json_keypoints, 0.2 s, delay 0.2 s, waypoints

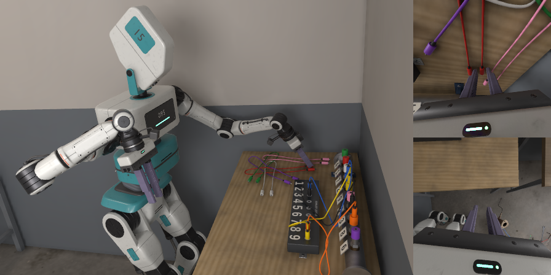R 335 -361 1049, 25 0 -97, 0 -100 0, 27. L 630 400 823, 43 27 -86, -53 85 0, 27. Base. Camera 1005 -1170 1659, -46 80 -39, 89 45 -11
{"right": {"points": [306.0, -360.8, 1165.0, 335.5, -337.4, 1048.7, 335.5, -384.0, 1048.6]}, "left": {"points": [579.0, 367.5, 926.9, 618.0, 419.4, 823.3, 642.8, 379.8, 823.3]}, "base": [0.0, 0.0, 0.000]}

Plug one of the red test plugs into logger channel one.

{"right": {"points": [305.3, -360.4, 1164.7, 335.5, -337.4, 1048.5, 335.4, -384.0, 1048.6]}, "left": {"points": [578.9, 368.0, 920.6, 625.0, 408.3, 816.9, 635.6, 391.3, 817.0]}, "base": [0.1, 0.1, 0.000]}
